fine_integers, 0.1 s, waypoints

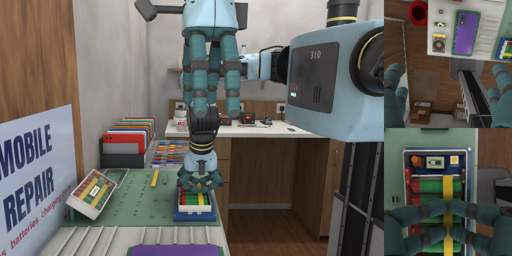R 359 -76 36, -3 -29 -96, -100 9 0, 0, tips 19 -7 109, 19 7 109, -19 9 109, -19 -9 109. L 402 251 314, 0 0 -100, 0 -100 0, 112, tips 19 66 131, 19 -66 131, -19 -66 131, -19 66 131. Base. Camera 467 616 351, -12 -97 -20, -99 12 1
35880,-7647,3620,19673,-21463,2840,0,1854,-698,10867,1857,670,10864,-1857,927,10928,-1857,-915,10928,40224,25111,31412,31414,-2,-26,11170,1857,6610,13104,1857,-6608,13104,-1857,-6609,13104,-1857,6613,13101,0,0,0

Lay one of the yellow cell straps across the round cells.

35900,-7708,3277,19725,-21502,2832,80,1854,-798,10867,1857,770,10864,-1857,825,10816,-1857,-818,10819,40232,25045,31423,31424,-2,-11,11170,1857,6610,13104,1857,-6608,13104,-1857,-6609,13104,-1857,6613,13101,0,-1,0
